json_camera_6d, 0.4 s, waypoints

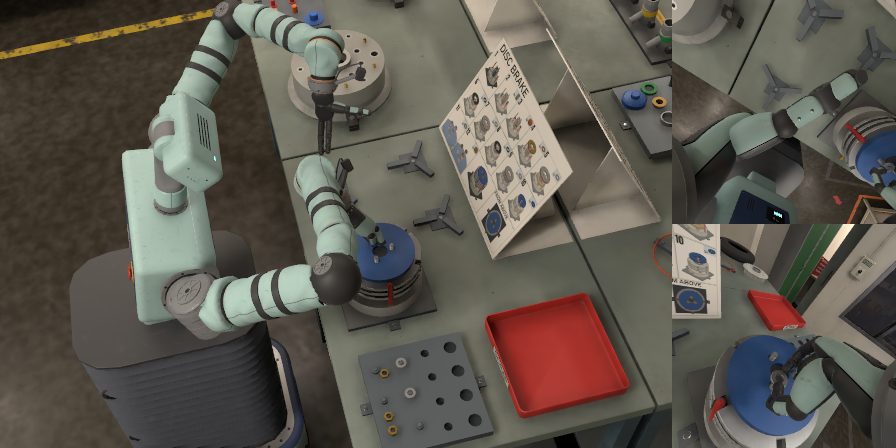R 75 32 1852, 24 45 86, 68 56 -48, 8, tips 14 24 90, 15 53 92, 5 37 55. L -19 -177 1915, 3 98 -21, 12 -21 -97, 71, tips 101 -4 42, 19 -89 104, 4 -85 108. Base. Camera 2545, -7 -59 -80
{"right": {"position": [0.075, 0.032, 1.852], "rotation": [0.692, -0.702, 0.168, 0.679, 0.555, -0.480], "gripper": 0.008, "thumb": [0.014, 0.024, 0.090], "index": [0.015, 0.053, 0.092], "middle": [0.005, 0.037, 0.055]}, "left": {"position": [-0.019, -0.177, 1.915], "rotation": [0.992, -0.003, 0.125, 0.122, -0.209, -0.970], "gripper": 0.071, "thumb": [0.101, -0.004, 0.042], "index": [0.019, -0.089, 0.104], "middle": [0.004, -0.085, 0.108]}, "base": [0.000, 0.000, 0.000]}

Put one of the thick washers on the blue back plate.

{"right": {"position": [0.075, 0.042, 1.864], "rotation": [0.676, -0.727, 0.124, 0.678, 0.547, -0.491], "gripper": 0.000, "thumb": [0.015, 0.027, 0.089], "index": [0.015, 0.050, 0.090], "middle": [0.005, 0.037, 0.055]}, "left": {"position": [-0.019, -0.177, 1.915], "rotation": [0.992, -0.003, 0.126, 0.122, -0.208, -0.970], "gripper": 0.071, "thumb": [0.101, -0.004, 0.042], "index": [0.019, -0.090, 0.104], "middle": [0.004, -0.086, 0.107]}, "base": [0.000, 0.000, 0.000]}
